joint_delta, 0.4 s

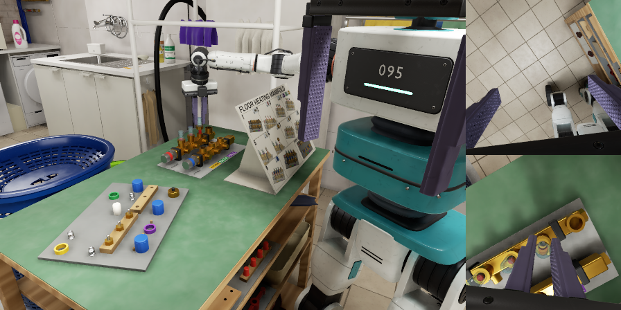R joints 115 117 -105 77 -112 90 -118, 150 -774 919, -4 -17 -99, -98 20 1, 20. L joints 115 31 -81 79 -72 115 -127, 474 183 1207, 0 0 -100, 0 -100 0, 128. Torso joints 387. Base. Camera 737 354 1328, -51 -76 -41, -83 55 1

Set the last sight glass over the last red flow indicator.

R499501473495507471504494 B500500500
